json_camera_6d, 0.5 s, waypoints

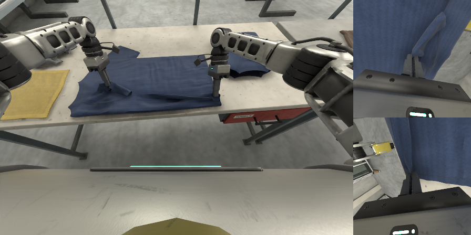R 175 -109 532, 5 88 46, -7 -46 88, 4. L -325 -165 558, 4 74 67, 9 67 -74, 4. Base. Head 0 62. Camera 1256, 0 -47 -88
{"right": {"position": [0.175, -0.109, 0.532], "rotation": [-0.996, 0.074, -0.040, -0.070, -0.460, 0.885], "gripper": 0.004}, "left": {"position": [-0.325, -0.165, 0.558], "rotation": [0.995, -0.087, 0.040, 0.088, 0.667, -0.740], "gripper": 0.004}, "base": [0.000, 0.000, 0.000], "head": [-0.001, 1.082]}

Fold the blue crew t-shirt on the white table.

{"right": {"position": [0.175, -0.109, 0.533], "rotation": [-0.996, 0.073, -0.044, -0.072, -0.455, 0.888], "gripper": 0.000}, "left": {"position": [-0.325, -0.166, 0.565], "rotation": [0.996, -0.085, 0.041, 0.088, 0.669, -0.738], "gripper": 0.006}, "base": [0.000, 0.000, 0.000], "head": [-0.001, 1.082]}
